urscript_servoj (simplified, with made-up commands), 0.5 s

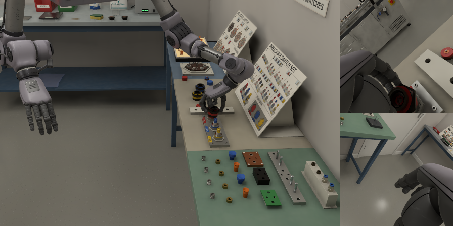R joints -22 12 135 6 -76 9, 350 -300 213, 0 0 -100, 100 0 0, 96, tips 15 -12 123, 26 105 124, 5 106 125, -16 106 122, -40 102 103. L joints 15 22 71 48 -112 -131, 369 379 64, 1 0 -100, 62 78 0, 49, tips 16 -11 124, 23 -76 126, 5 -75 126, -12 -43 55, -28 -40 51. Torso joints 694. Base. Camera 1361 -521 781, -72 49 -49, 56 83 1
right: servoj([-0.3764, 0.2071, 2.3564, 0.1119, -1.3262, 0.1491])
right: rq_move(0)
right: set_thumb([0.015, -0.012, 0.123])
right: set_index([0.026, 0.105, 0.124])
right: set_middle([0.005, 0.106, 0.125])
right: set_ring([-0.016, 0.106, 0.122])
right: set_little([-0.040, 0.102, 0.103])
left: servoj([0.2553, 0.3767, 1.2364, 0.8417, -1.9589, -2.2858])
left: rq_move(125)
left: set_thumb([0.016, -0.011, 0.124])
left: set_index([0.023, -0.076, 0.126])
left: set_middle([0.005, -0.075, 0.126])
left: set_ring([-0.012, -0.043, 0.055])
left: set_little([-0.028, -0.040, 0.051])
set_torso([0.694])
set_base([0.000, 0.000, 0.0000])

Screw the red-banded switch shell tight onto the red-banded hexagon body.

right: servoj([-0.3768, 0.2087, 2.3567, 0.1125, -1.3260, 0.1502])
left: servoj([0.0094, 0.5562, 1.4884, 1.2005, -1.4899, -1.5656])
left: rq_move(79)
left: set_thumb([0.016, -0.007, 0.124])
left: set_index([0.024, -0.086, 0.126])
left: set_middle([0.005, -0.090, 0.125])
left: set_ring([-0.012, -0.040, 0.064])
left: set_little([-0.028, -0.038, 0.057])
set_base([0.000, 0.000, 0.0002])
